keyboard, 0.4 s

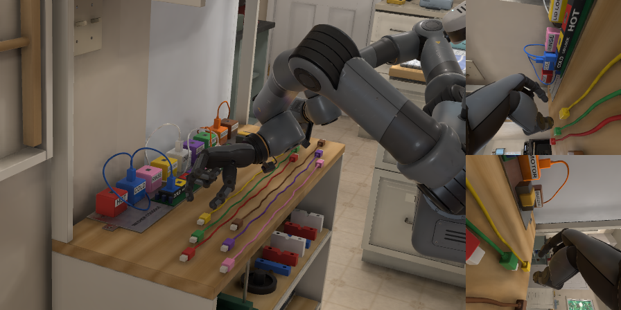R 222 559 1792, 29 64 71, -80 -24 55, 18, tips 17 23 124, 26 70 125, 6 44 75, -13 40 66. L -13 556 1264, -29 64 -71, 95 25 -17, 18, tips 16 -22 123, 26 -70 124, 6 -44 75, -13 -40 66. Base. Camera 607, 3 34 94, 100 -8 0

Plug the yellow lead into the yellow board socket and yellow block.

L> d2 f1 s1
